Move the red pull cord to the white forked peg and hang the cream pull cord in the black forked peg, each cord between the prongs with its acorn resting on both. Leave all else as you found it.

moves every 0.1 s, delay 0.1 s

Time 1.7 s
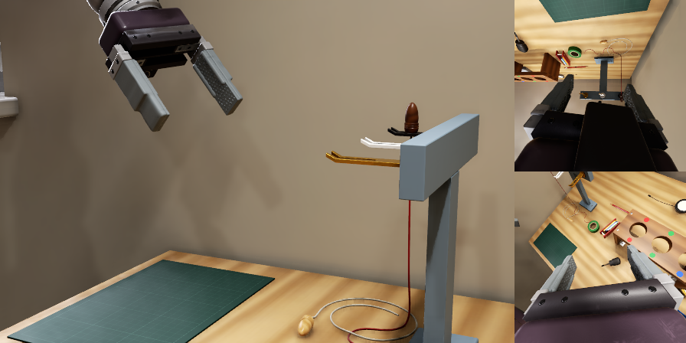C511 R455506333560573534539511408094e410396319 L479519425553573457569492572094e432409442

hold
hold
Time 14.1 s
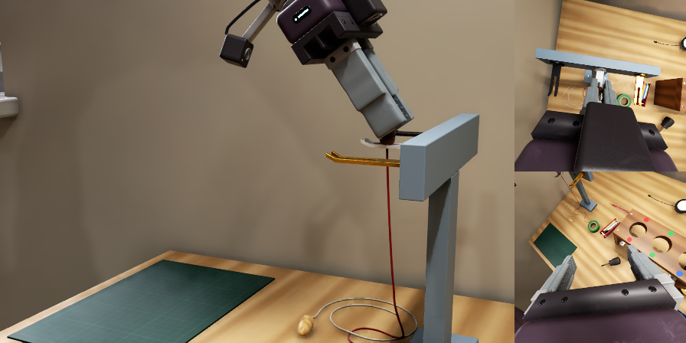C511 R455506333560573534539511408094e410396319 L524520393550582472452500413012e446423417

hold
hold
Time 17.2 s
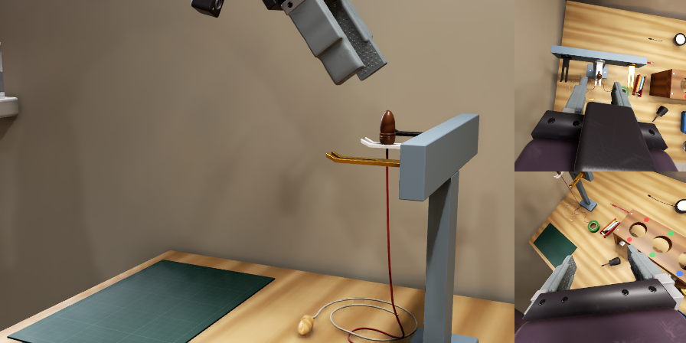C511 R455506333560573534539511408094e410396319 L516508397548583473447503416046e439411419

L481510508510515503500
L481512507511516503500
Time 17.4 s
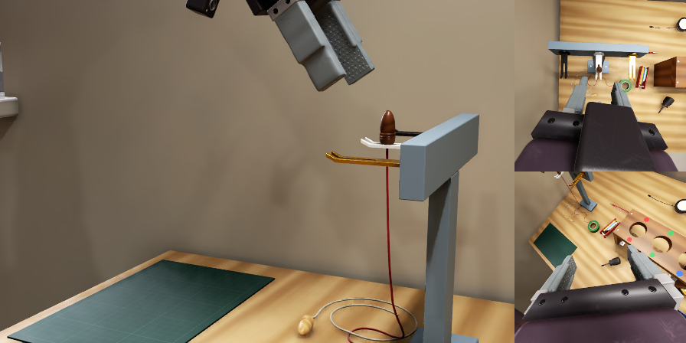C511 R455506333560573534539511408094e410396319 L513510398543586474438507422046e439410419

L482513507511516503500
L484515507511516503500
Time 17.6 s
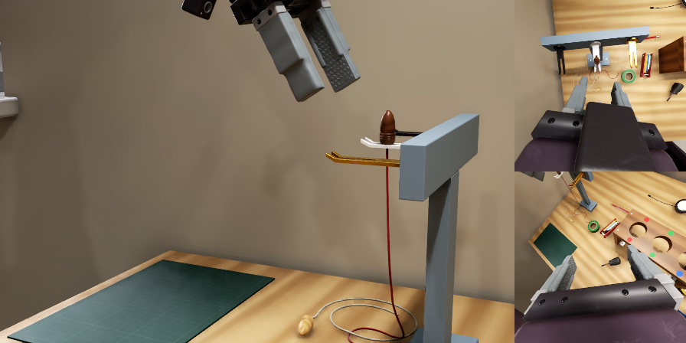C511 R455506333560573534539511408094e410396319 L509513400539589476429512430046e440410419

L486516506510516503500
L487518505511516503500
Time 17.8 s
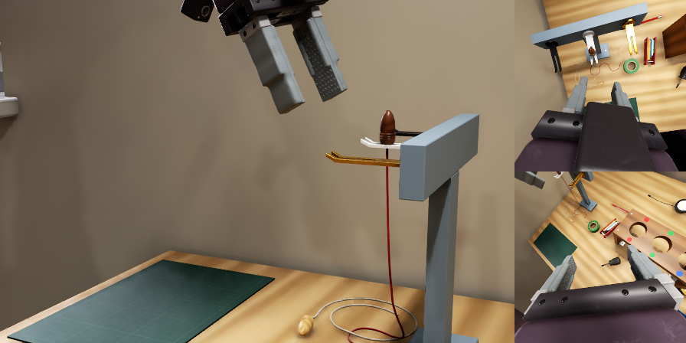C511 R455506333560573534539511408094e410396319 L506516401534591478421515440046e442410419

L488519505511515503500
L489521504511515503500
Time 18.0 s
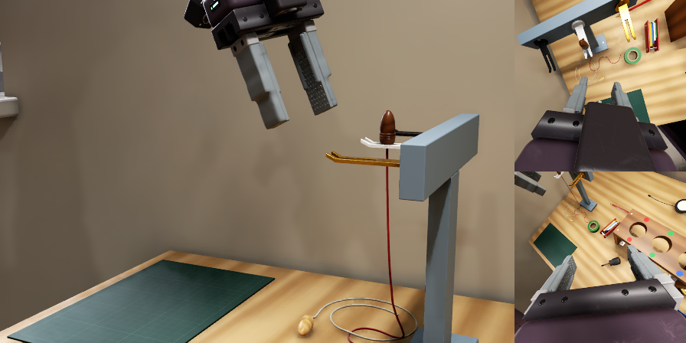C511 R455506333560573534538511408094e410396319 L503521402529594483413518454046e444411418

L491522504510516503500
L492523504510516503500
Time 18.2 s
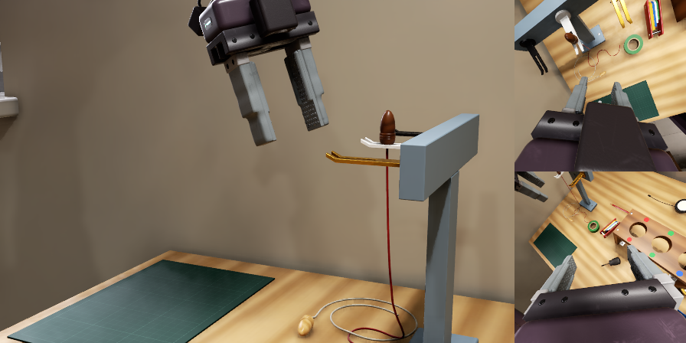C511 R455506333560573534538511408094e410396319 L501526403525596487408519465046e447413417

L494524503511516503500
L495526502511515502500
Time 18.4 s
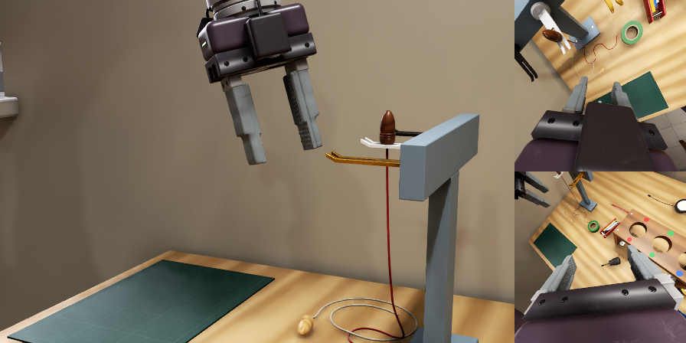C511 R455506333560573534538511408094e410396319 L500530404522597490405519475046e450416415

L497528501511515502500
L498529501511516502500
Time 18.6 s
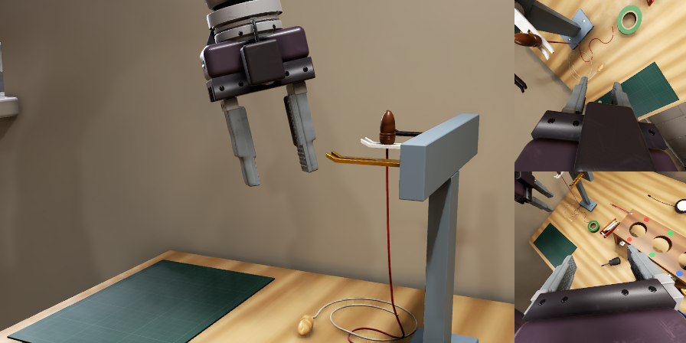C511 R455506333560573534538511408094e410396319 L499537404519598496402519490046e454420413

L499530501511516503500
L501531500510516503500
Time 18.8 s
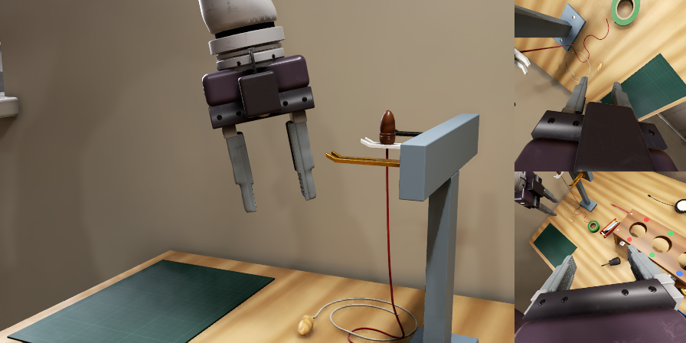C511 R455506333560573534538511408094e410396319 L499542404517598501402517500046e457425411

L502531500510515502500
L503529500510514501500
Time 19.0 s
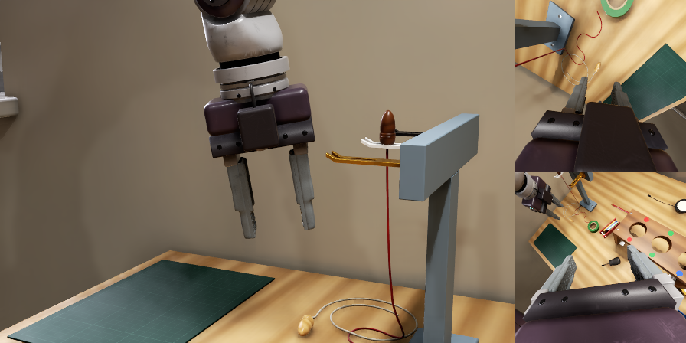C511 R455506333560573534538511408094e410396319 L500550404515599507402514516046e459432408

L502522500508511501500
L501514500505508501500
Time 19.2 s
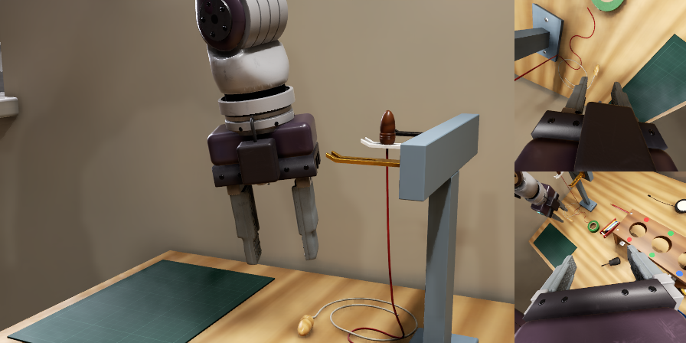C511 R455506333560573534538511408094e410396319 L500555404515598511403512523046e461437406

L500506500
L500502500501502500500
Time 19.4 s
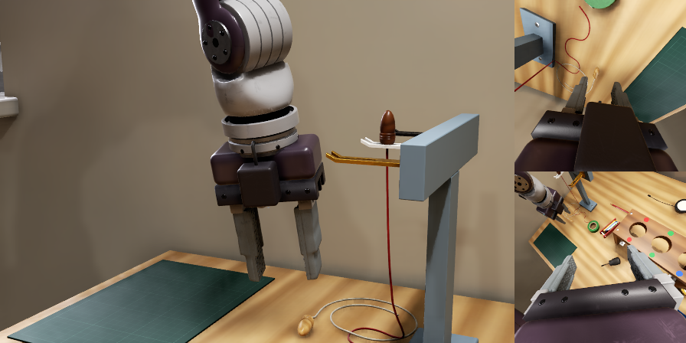C511 R455506332560573534538511408094e410396319 L500558404514598513405510528046e461439406

hold
hold
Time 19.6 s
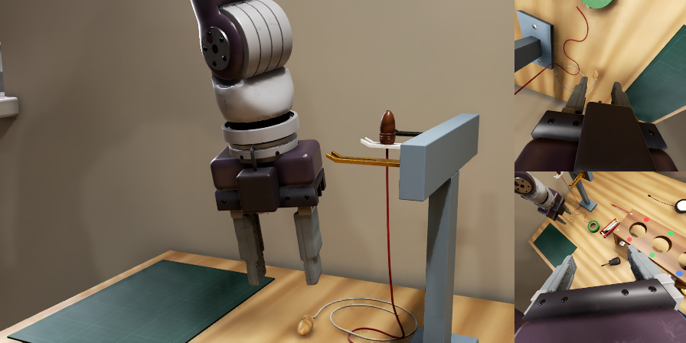C511 R455506333560573534538511408094e410396319 L501558404514598514405510529046e461439405

hold
L501505501500500499496
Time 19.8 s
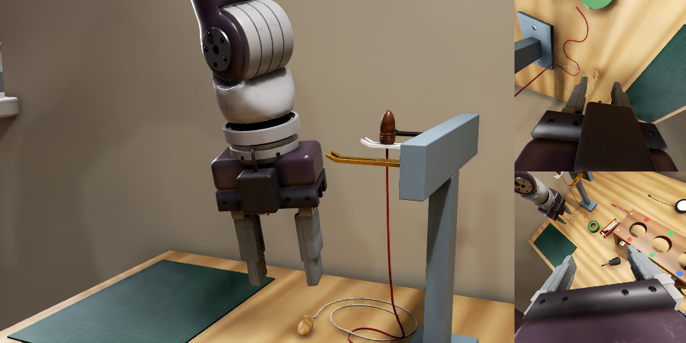C511 R455506333560573534538511408094e410396319 L501558404514598514405510529046e461439405

L504512502500501499489
L506519503500502500500
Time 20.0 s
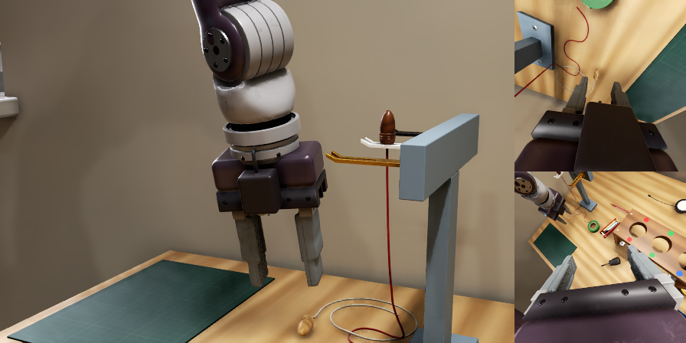C511 R455506332560573534539511408094e410396319 L501559404515598514405510529035e462442405

L508523503500502500497
L507521503
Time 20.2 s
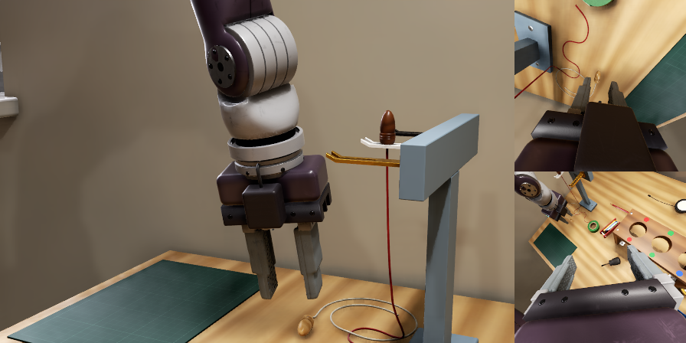C511 R455506332560573534538511408094e410396319 L503564405515598514405510531032e464447406

L504517502500501499500
L503513502
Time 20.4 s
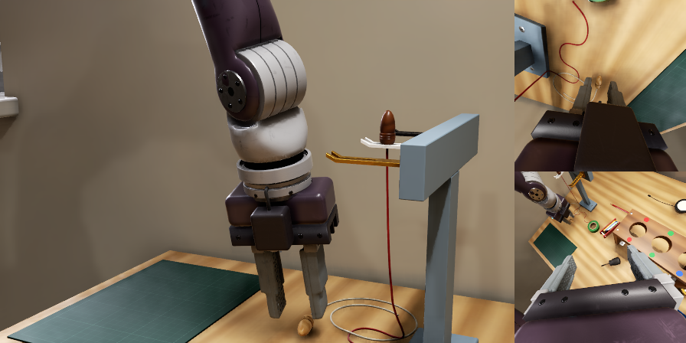C511 R455506333560573534538511408094e410396319 L504568405515598514406510531032e465450406

L502511502
L501507502
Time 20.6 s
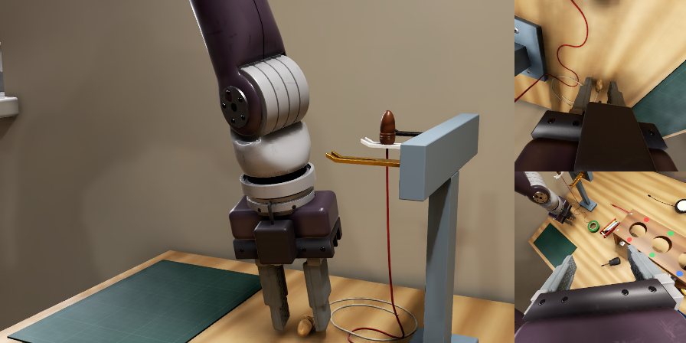C511 R455506332560573534538511408094e410396319 L505572406515598514406510532033e465453406

L500503501500500499497
L500503501500500499468
